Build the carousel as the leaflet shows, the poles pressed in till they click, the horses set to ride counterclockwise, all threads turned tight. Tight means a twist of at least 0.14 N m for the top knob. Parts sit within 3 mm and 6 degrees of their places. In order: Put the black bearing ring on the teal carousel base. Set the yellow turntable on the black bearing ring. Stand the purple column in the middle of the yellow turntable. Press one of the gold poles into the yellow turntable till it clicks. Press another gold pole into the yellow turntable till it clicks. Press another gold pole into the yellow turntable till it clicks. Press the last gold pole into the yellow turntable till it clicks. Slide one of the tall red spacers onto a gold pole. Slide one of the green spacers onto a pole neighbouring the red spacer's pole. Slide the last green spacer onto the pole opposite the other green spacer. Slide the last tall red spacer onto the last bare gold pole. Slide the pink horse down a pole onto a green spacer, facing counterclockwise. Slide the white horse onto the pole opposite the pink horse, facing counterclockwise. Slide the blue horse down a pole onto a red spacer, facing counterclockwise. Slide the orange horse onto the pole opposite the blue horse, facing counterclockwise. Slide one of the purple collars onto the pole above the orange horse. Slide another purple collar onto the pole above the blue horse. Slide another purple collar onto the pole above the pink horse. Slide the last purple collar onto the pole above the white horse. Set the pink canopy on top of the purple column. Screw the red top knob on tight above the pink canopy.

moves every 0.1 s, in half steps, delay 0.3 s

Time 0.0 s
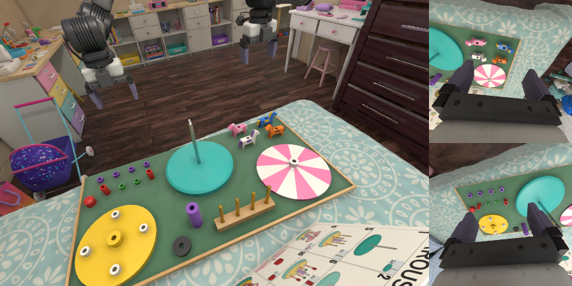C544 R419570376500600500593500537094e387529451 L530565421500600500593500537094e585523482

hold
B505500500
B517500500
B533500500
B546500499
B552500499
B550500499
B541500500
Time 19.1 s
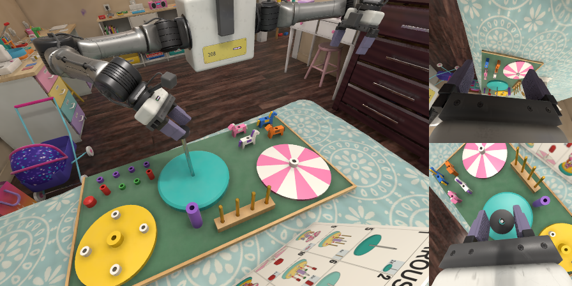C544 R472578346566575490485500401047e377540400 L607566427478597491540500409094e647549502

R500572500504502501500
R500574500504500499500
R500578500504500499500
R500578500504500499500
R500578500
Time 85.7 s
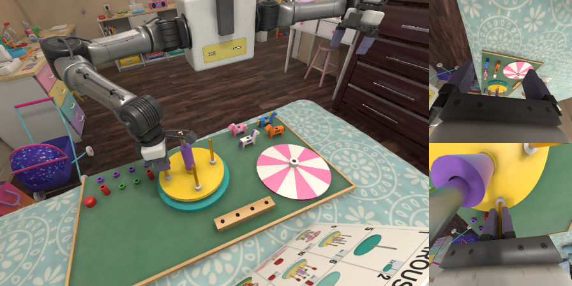C544 R451606339500600499520499402010e389540389 L607566427478597491540500409094e647549502

hold
hold
hold
R500502500
R500498500502500500507
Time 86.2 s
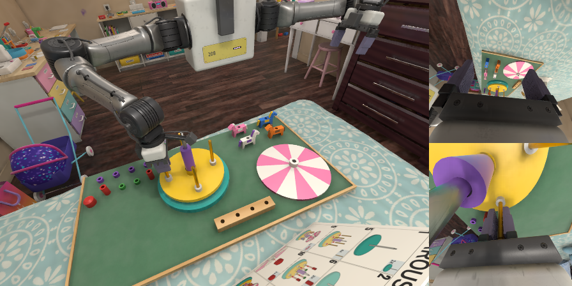C544 R451607339500600499520499402018e389541389 L607566427478597491540500409094e647549502

R500480500
R500458500500500500518
R500434500
R496422499500500498500
R484438498501498494500
R466466497503498488500
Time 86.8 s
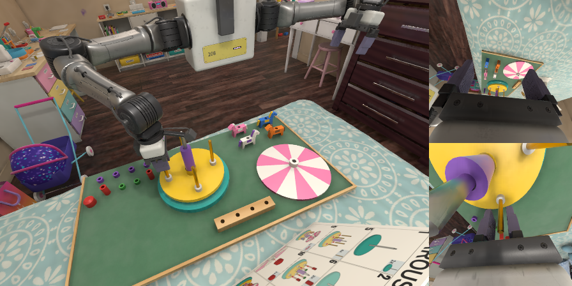C544 R451601339500600500520500402034e388538390 L608566427478597491540500409094e647549502

R441502497505496481500e456512536
R423528495506494475500
R411540492507492471500
R407542491508492469500
R407542493508492469500
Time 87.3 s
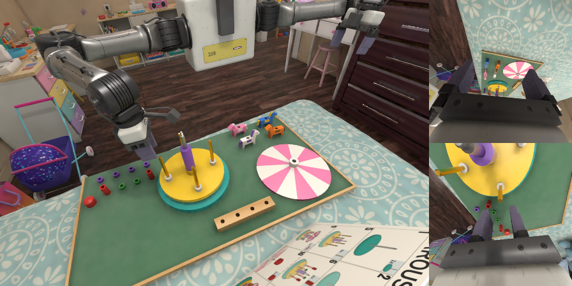C544 R442592338512599503523500403036e379540398 L608566426478597490540500409094e647549502

R407544493508492469500
R407544491510492469500
R407542491510492469500
R409542491509492471500
R409542491509494471500
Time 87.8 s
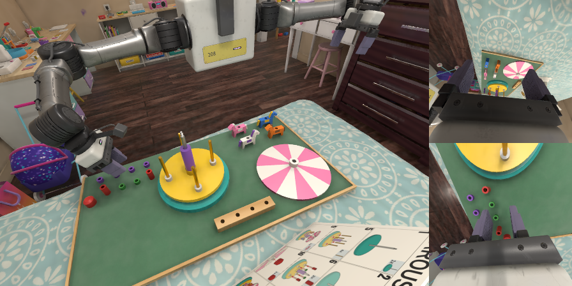C544 R417603336540591512530500405036e371548406 L607566427478597490540500409094e647549502

R421540492508494475500e531520467
R434538493506494483500
R456530495504496491500
R478526498
R492516500
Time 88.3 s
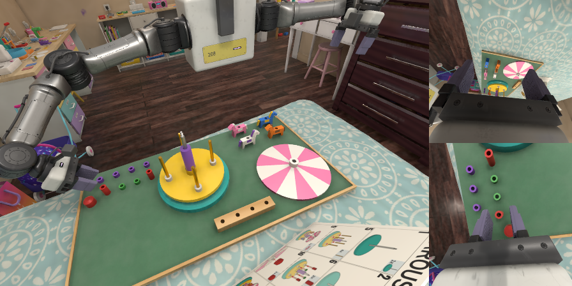C544 R393614334561576523536499407036e377555400 L607566427478597491540500409094e647548502

R496510499
hold
R500502500
R500502500
hold
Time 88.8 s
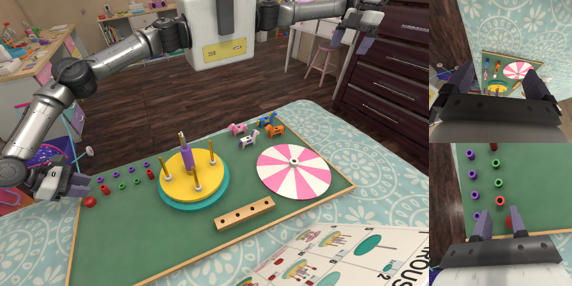C544 R388619334562574525537500407036e380558397 L607566427478597491540500409094e647548502

hold
hold
hold
R511506505
R522512510
R530516512
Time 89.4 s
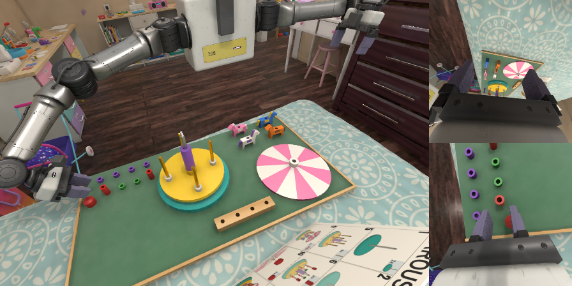C544 R388619334562574525537500407036e380558397 L607566426478597491540500409094e647548502

R532516512
R532516512
R526514511500502500493
R518510509
R511506505
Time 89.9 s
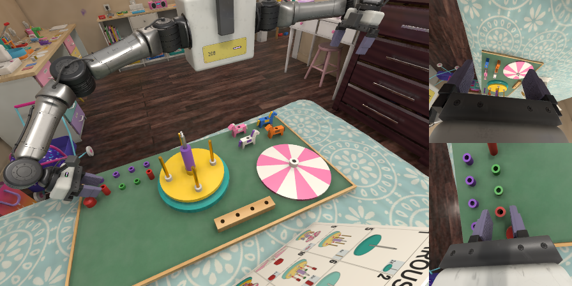C544 R396623337562574525537500407036e376558400 L608566427478597491540500409094e647548502

hold
hold
R500500500500500500480
hold
hold
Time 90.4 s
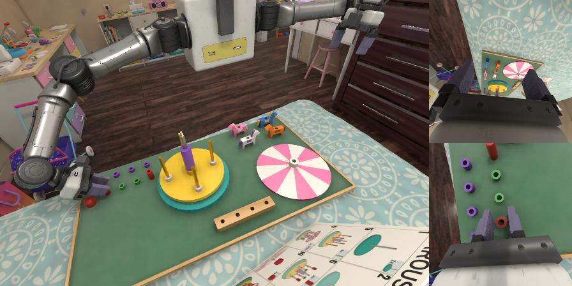C544 R398625338562574524536500407029e375558401 L607566426478597491540500409094e647548502

hold
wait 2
R502482500
R510464501
R531450500
R554444499
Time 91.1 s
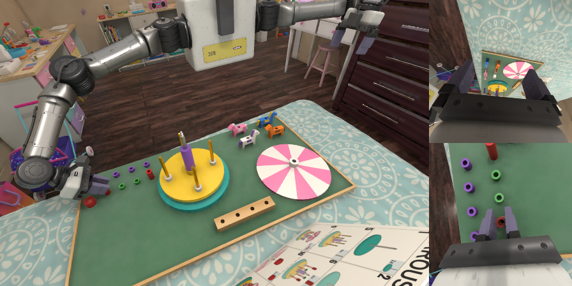C544 R399623338562574524536500407019e375557402 L608566427478597491540500409094e647548502

R570440501
R578440501
R581438500
R581438500
R581438500
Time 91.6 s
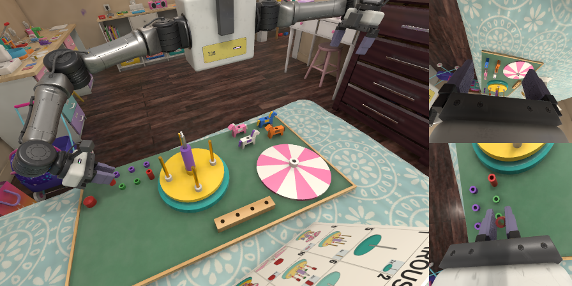C544 R413608338562575524536500407019e372552405 L608566427478597491540500409094e647548502

R580438502
R580438502502498499500
R578440501
R568450501e521468481
R555462502e519466484
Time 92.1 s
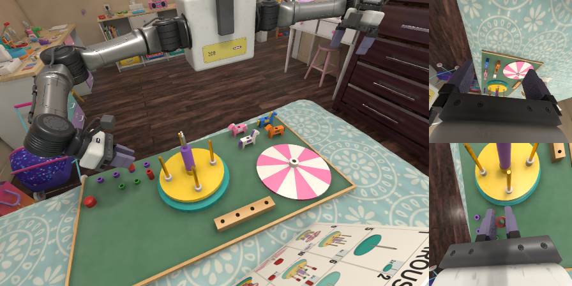C544 R435592338562574525537500407019e375548401 L607566427478597491540500409094e647548502

R539476500e513486489
R525492500e508500494
R514502502e505498495
R506506501
hold
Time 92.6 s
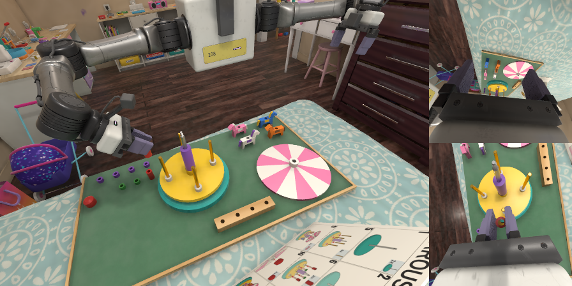C544 R449583338562574525537501407019e379543397 L607566426478597490540500409094e647549502

R498502500
hold
hold
hold
hold
